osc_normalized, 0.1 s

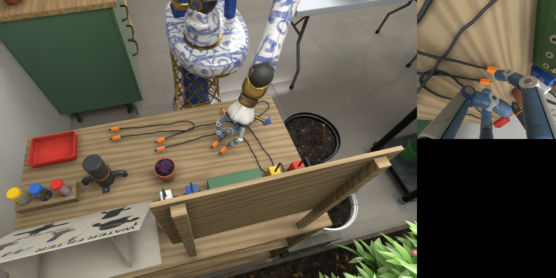R 511 -17 50, 23 -40 -89, 46 -76 46, 36, tips 0 28 103, 21 12 146, -22 12 146. Base. Camera 955 -207 818, -51 13 -85, 25 97 0

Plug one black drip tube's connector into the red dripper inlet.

[0.020, -0.003, -0.046, 0.000, 0.000, 0.026, 0.50, 0.000, 0.000, 0.000, 0.000, 0.000, 0.000, 0.000, 0.000, 0.000, 0.000, 0.000, 0.000]
